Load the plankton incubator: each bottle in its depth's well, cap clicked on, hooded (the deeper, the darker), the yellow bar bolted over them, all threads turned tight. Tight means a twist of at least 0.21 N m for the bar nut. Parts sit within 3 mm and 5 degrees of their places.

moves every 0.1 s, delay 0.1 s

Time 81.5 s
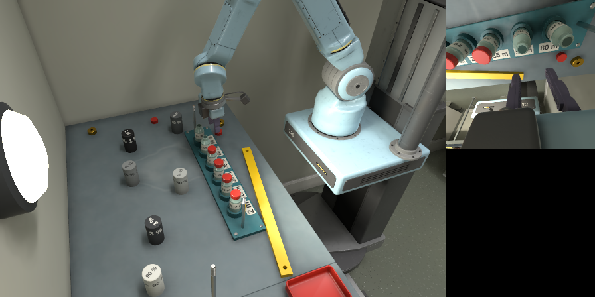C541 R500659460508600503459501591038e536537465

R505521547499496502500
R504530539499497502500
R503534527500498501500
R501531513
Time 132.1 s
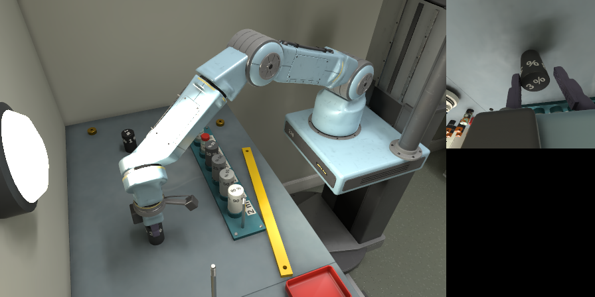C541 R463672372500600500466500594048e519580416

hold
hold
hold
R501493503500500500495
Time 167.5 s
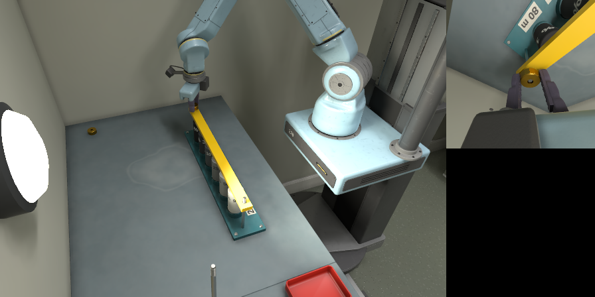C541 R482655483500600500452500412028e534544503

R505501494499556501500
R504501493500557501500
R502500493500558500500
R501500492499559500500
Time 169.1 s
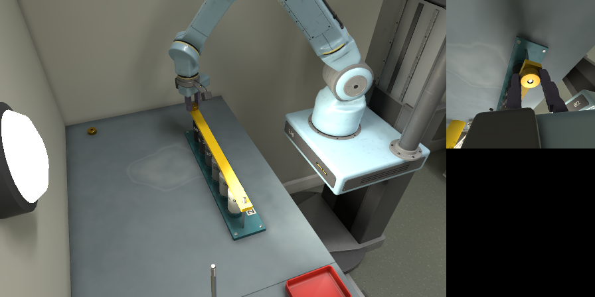C541 R477655479500600500578500562028e529542465

R498500507500559500500
R499500508500559500500
R501500508500560501500
R503500507500559501500
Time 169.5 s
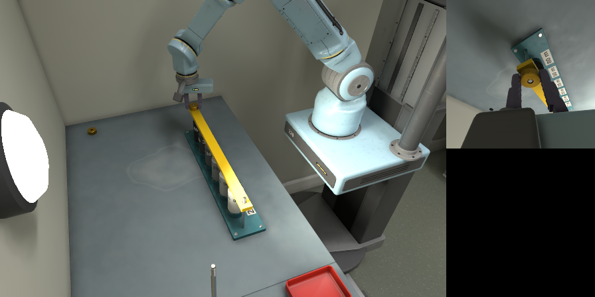C541 R477655482500600500597500478028e527545456

R505501506500559500500
R506501506500559500500
R507501504500560500500
R508501503500559500500
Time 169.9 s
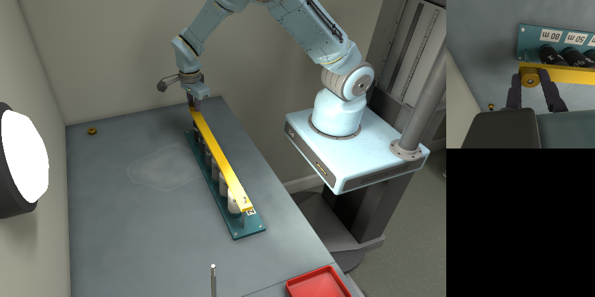C541 R479655484500600500544500410028e526549446

R508501501499559500500
R508501499499559500500e498514475
R506501498500543500500e499510482
R503501499500517500500e500504493
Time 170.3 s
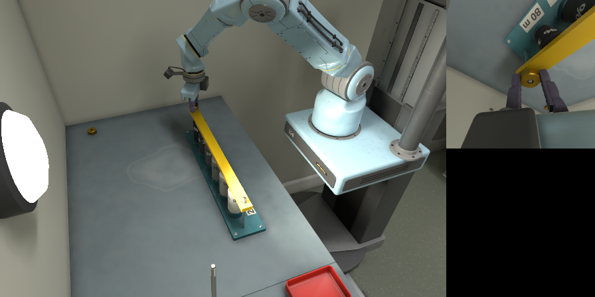C541 R481655484500600501467500406028e525554436

hold
hold
R501501500500499500515
hold
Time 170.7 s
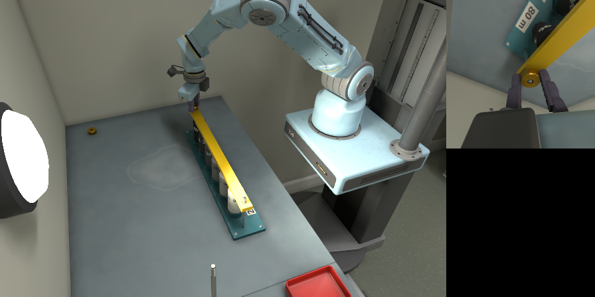C541 R482655484500600501463500407028e525555435

hold
hold
hold
R499500502500490500500
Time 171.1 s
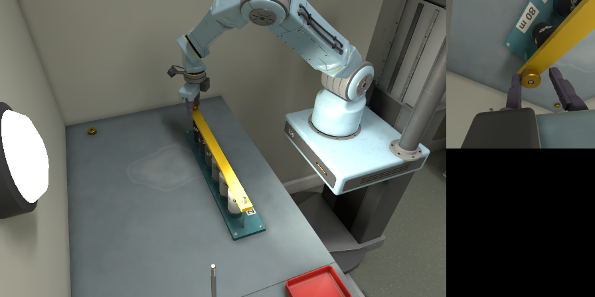C541 R482656484500600500464500407043e525555435

R497500505500477500500
R494500506500462500500
R492499504500450500500
R491499501500445500500
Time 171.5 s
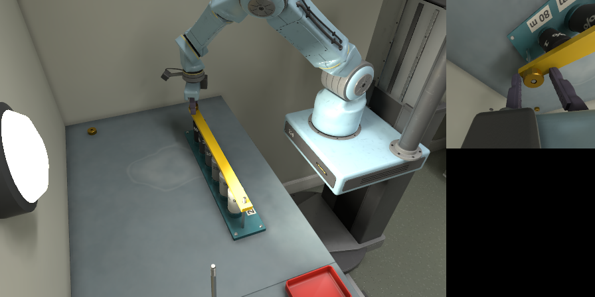C541 R480656486500600500515500401043e525551444

R490499498500444500500
R490500495501444500500
R492499493501443500500
R494500491500444500500
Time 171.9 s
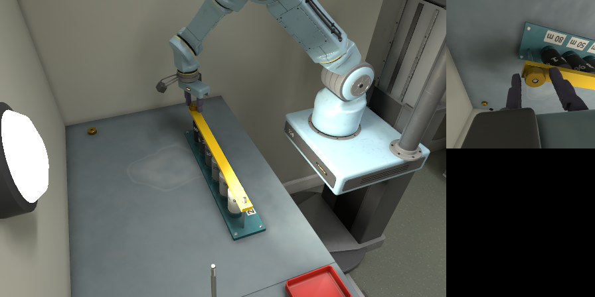C541 R476656484500600501585500447043e526547453

R496500490500445500500
R498500490501444500500
R500499490501445500500
R503499490500444500500
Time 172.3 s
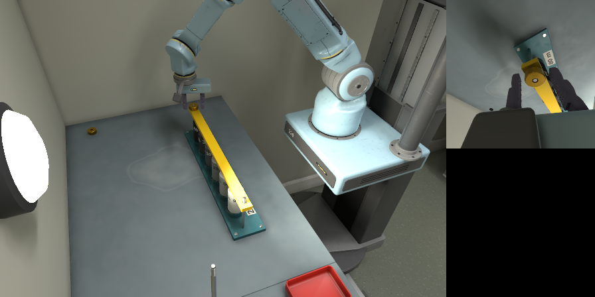C541 R475655479500600501596500527043e527544461

R505500491500444500500
R507500492501444500500
R508500493501445500500
R509499495500444499500
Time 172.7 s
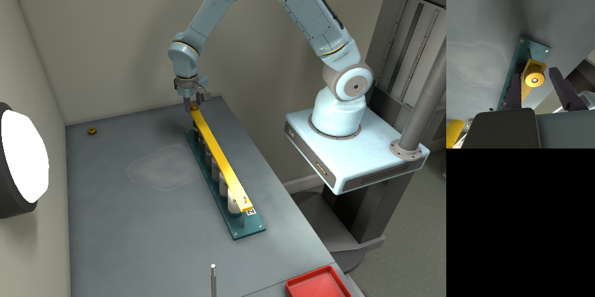C541 R477655476500600500544500590043e530541468

R510500498500444499500
R510500500501444500500
R510500501501444500500
R510500504500444500500
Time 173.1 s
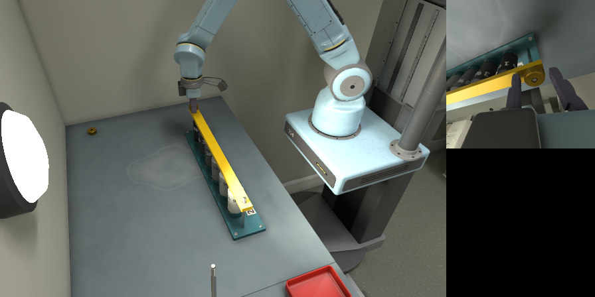C541 R482655475500600501462499593043e532539476

R509500506500444500500
R508500508500444500500
R505500508501444500500
R503500510501445499500
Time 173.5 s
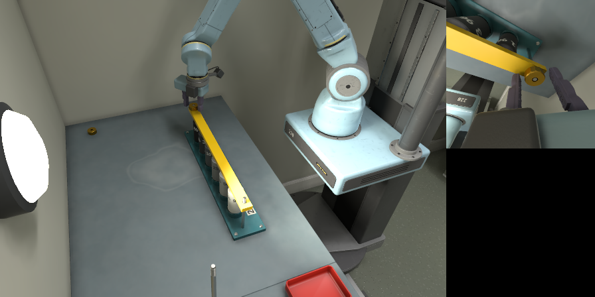C541 R485655478500600500406499533043e534539486

R502500510500443499500
R499500511500443500500
R497500511500444500500
R495500509500445499500
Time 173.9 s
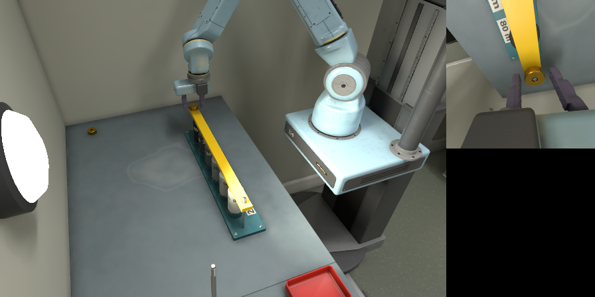C541 R485655483500600500413500451043e535541497

R493500508500446499500
R492500505500447500500
R491500502500447500500
R491500500500454500500
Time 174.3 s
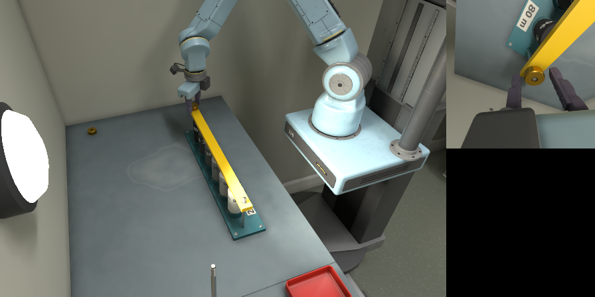C541 R481655485500600500475500403043e534545506

R494500498500468500500
R498500496500482500500
R499500498500493500500
hold
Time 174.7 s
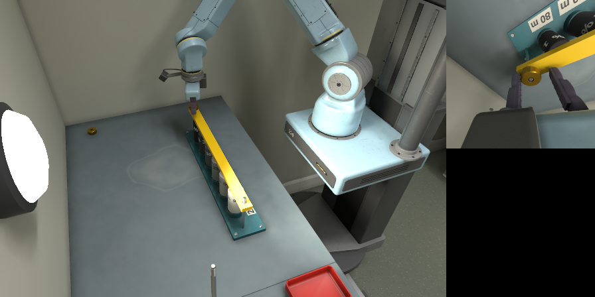C541 R480655484500600500507500400043e534547509

hold
hold
R500500500500501500478
hold
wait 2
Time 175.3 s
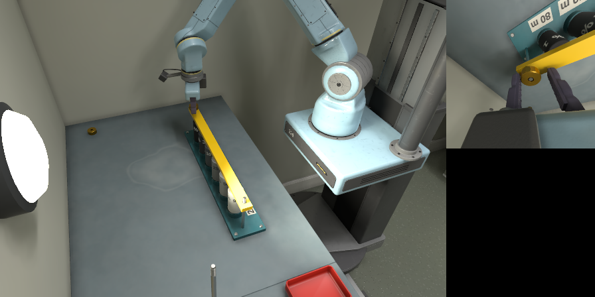C541 R480655484500600500506500400030e534547509

hold
hold
R502500500500512500500
R505501500500533500490
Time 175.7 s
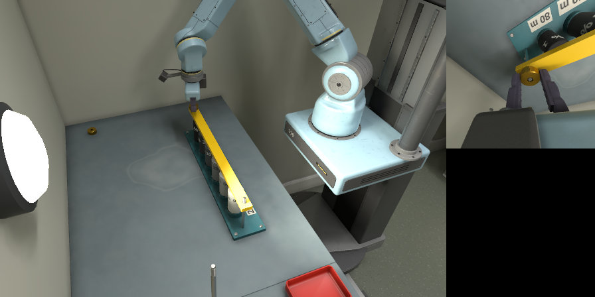C541 R480655484500600500505500400029e534547508

R507501499500549500500
R507501497500555500500e502491483
R506501496500555500500
R505501495500556500500
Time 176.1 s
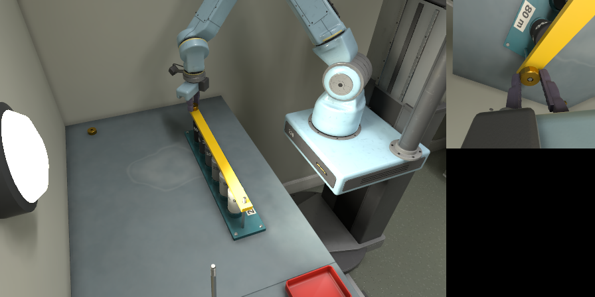C541 R482655483500600500438500422028e534543501

R504501494500556501500
R503501493500559501500
R501500492499559501500
R499500492499560501500
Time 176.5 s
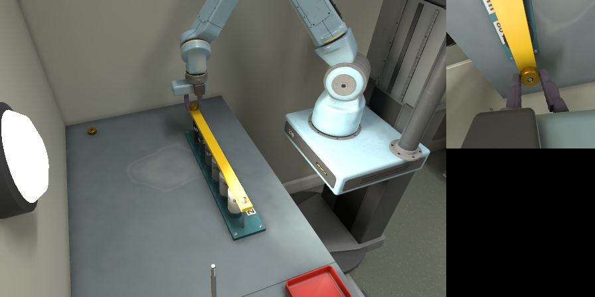C541 R484655481500600500400500495028e534540491

R498500492500560501500
R496500493500560500500
R494500494500559500500
R493500496500559501500
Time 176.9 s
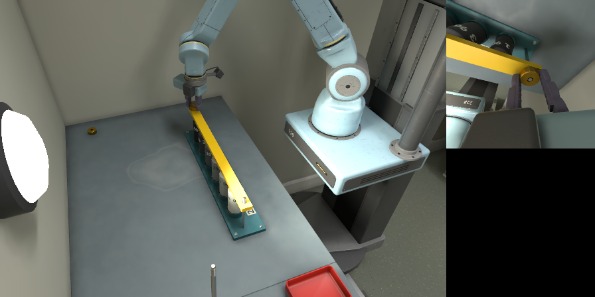C541 R482655478500600500434500575028e533539481

R492500497499560501500
R492500499499559501500
R492500500499560500500
R492500502499560500500
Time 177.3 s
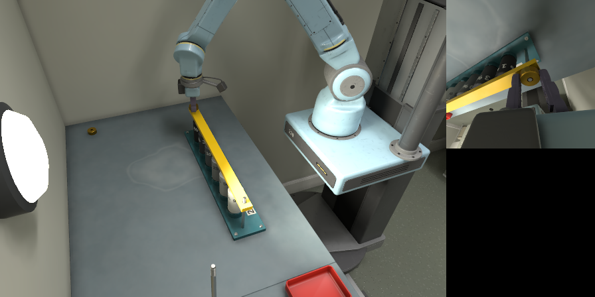C541 R479655477500600500517500598028e531540471

R493500504499560500500
R494500505499559500500
R495500506499559500500
R497500507500560501500
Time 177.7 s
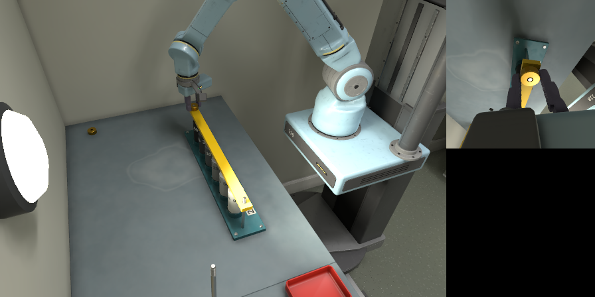C541 R477655479500600500588500548028e528543463

R499500508500560500500
R501500508500560500500
R502500507500559500500
R504501507500560500500
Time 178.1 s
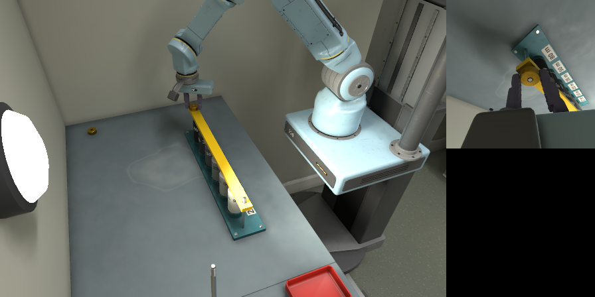C541 R477655482500600500592500462028e527546454

R505501506500560500500
R507501504500559500500
R508501503500560500500
R508501501499559500500
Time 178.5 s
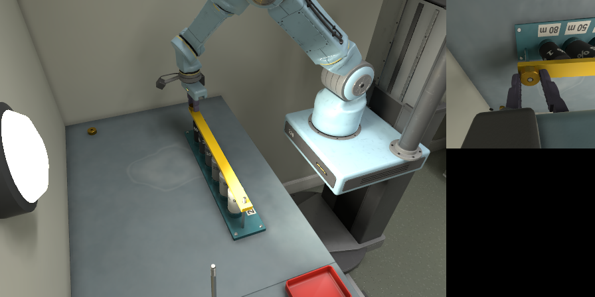C541 R479655484500600500528500404028e526551443

R508501499499556500500
R505501499500534500500
R502501499500512500500
hold
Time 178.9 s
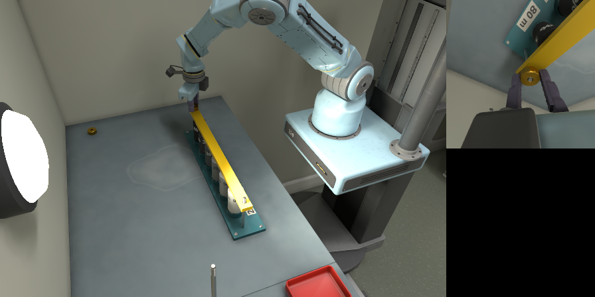C541 R481655484500600500464500407028e525555435

hold
R501501500500500500514
hold
hold
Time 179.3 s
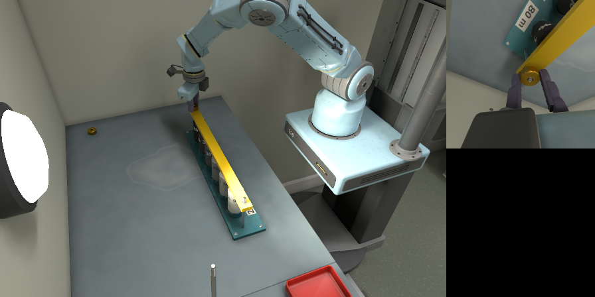C541 R481655484500600500463500407035e525555435

hold
hold
hold
R499500501500492500500
R498499504500479500500
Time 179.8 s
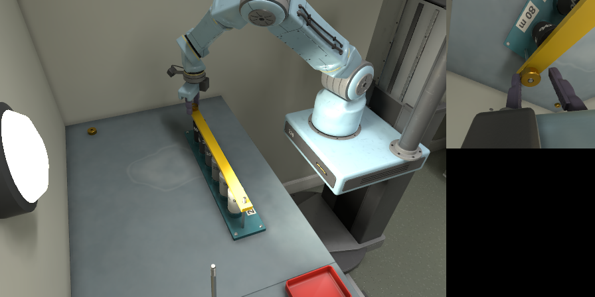C541 R481656484500600500465500406043e525554436

R495499506500466500500
R493500504500455500500
R491500501500449500500
R491499498501447500500
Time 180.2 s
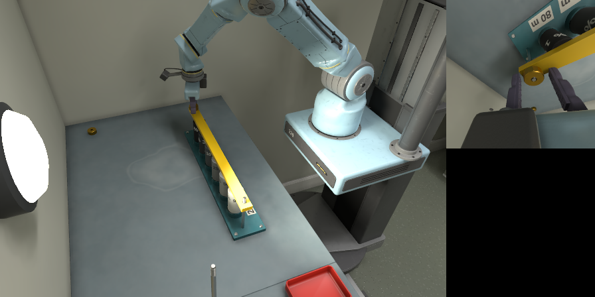C541 R479656486500600500520500402043e525550445

R491499496501446500500
R492500493500447500500
R494500492500448500500
R496500491500447500500e503492521
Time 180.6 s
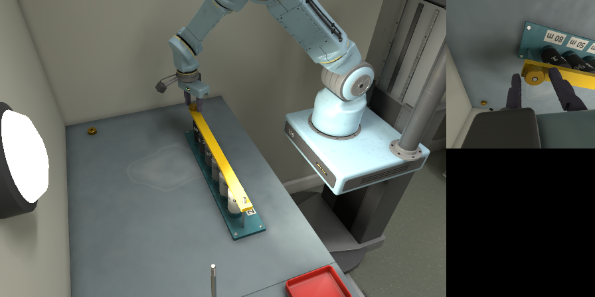C541 R475655484500600500584500446043e526546454

R498500490500446500500e504492521
R499500491501447500500
R501500490501447500500
R504500491500447500500
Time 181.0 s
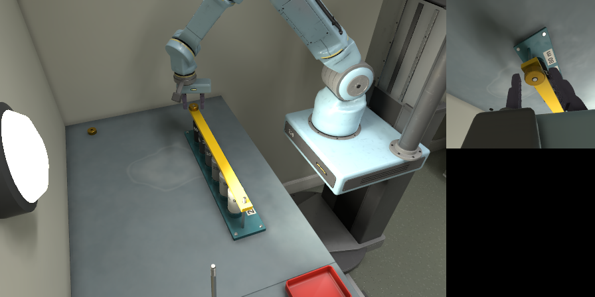C541 R475655479500600501597500523043e528544462

R506500492500447500500
R507500493501447500500
R508500494501446500500
R509499496500447499500
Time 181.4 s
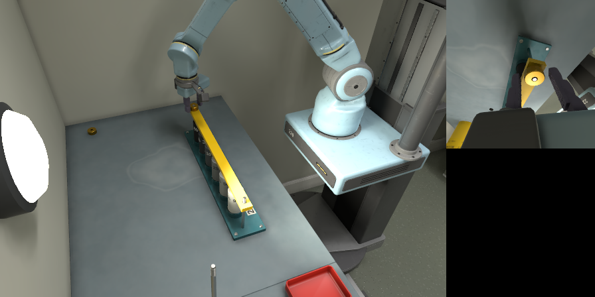C541 R477655476500600500551500586043e530541469

R510500498500447499500
R510500500501447500500
R509500503501448500500
R508500505500448500500
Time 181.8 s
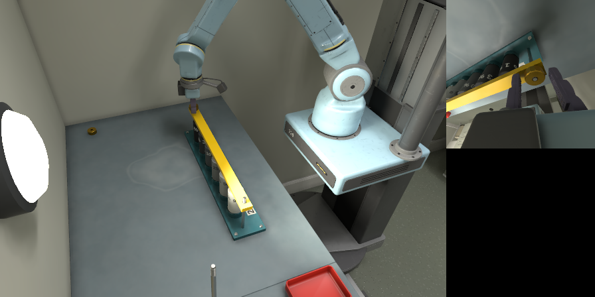C541 R481655475500600501473499596043e532539477

R505501506500455500500
R502500506500468500500
R499500504500482500500
R499500503500493500500
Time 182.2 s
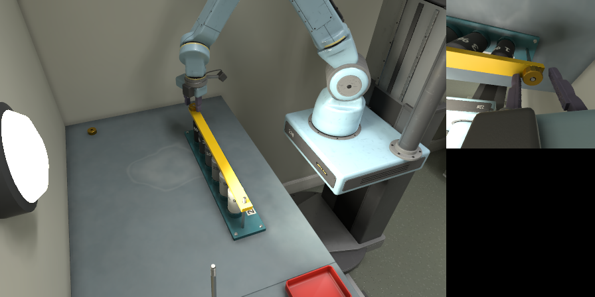C541 R483655478500600500425500566043e533539483

hold
hold
R500500500500500500478
hold
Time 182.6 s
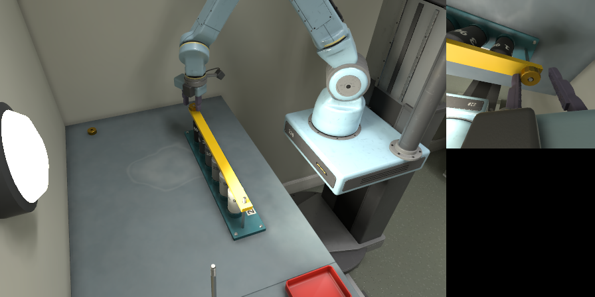C541 R483655478500600500423500563043e533539483

hold
hold
hold
hold
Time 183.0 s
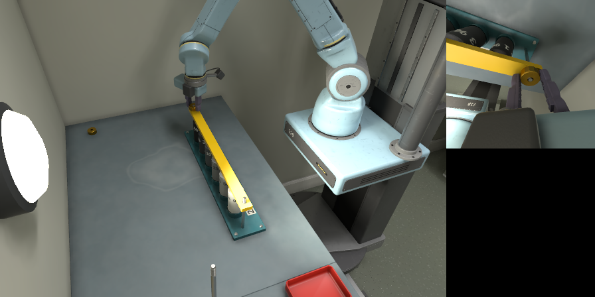C541 R483655478500600500422500563029e533539483

R499500498500513500500
R497501497500537500500
R495501496499553500490
R494501497499559500500
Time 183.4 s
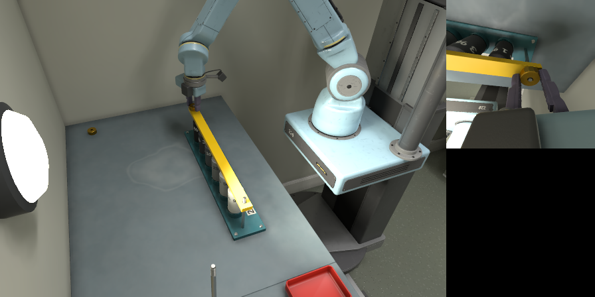C541 R482655477500600500449500586028e532539478

R493501498499559500500
R493500500499560500500
R493500502500559500500
R493500503499559500500
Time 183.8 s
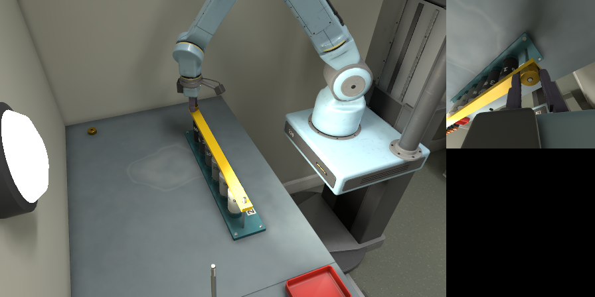C541 R479655477500600500535500594028e530541469

R494500505499558500500
R495500506499558500500
R497500507499559500500
R498500507500559500500
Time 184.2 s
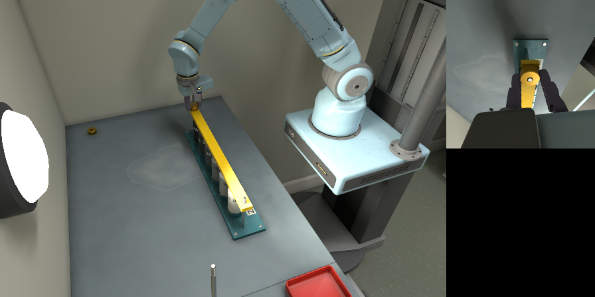C541 R477655479500600500594500534028e528543461

R500500508500559500500
R502500508500559500500
R503500507500558500500
R505500506500558500500e497507481
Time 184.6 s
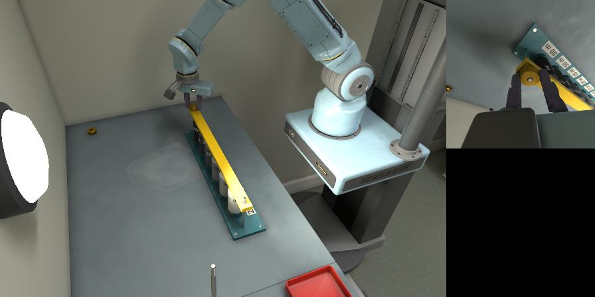C541 R477655482500600500586500448028e527547452

R506500505500558500500
R507500504500559500500
R508500502500558500500
R508500500500557500500
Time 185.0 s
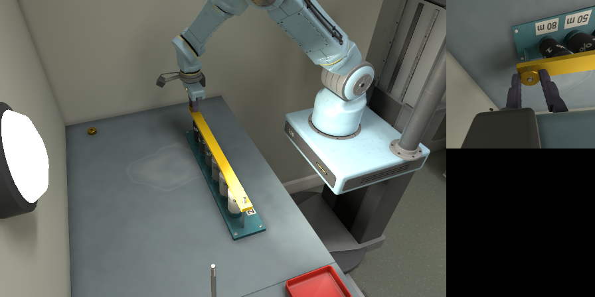C541 R479655484500600500515500401028e525551442

R506500499500546500500
R503500499500522500500
R501500500
hold
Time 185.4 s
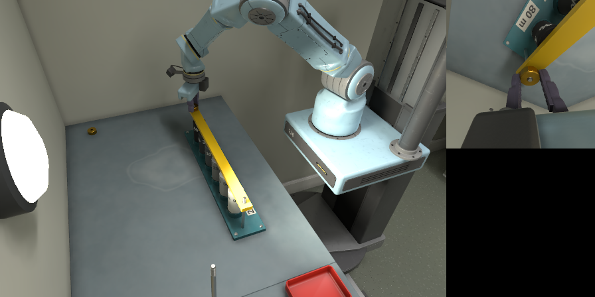C541 R481655484500600501464500407028e525554435

hold
R501500500500500500514
hold
hold
hold
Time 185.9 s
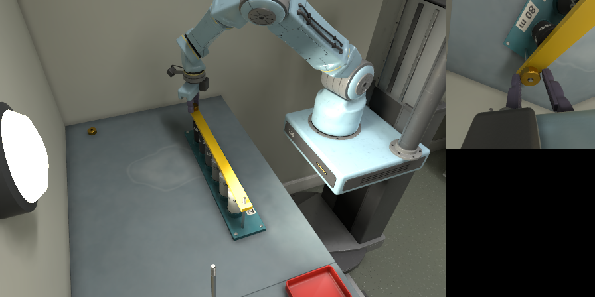C541 R481655484500600501464500407042e525554436

R500499501
R500497502
R498491502500496499500
R493482501499490498500
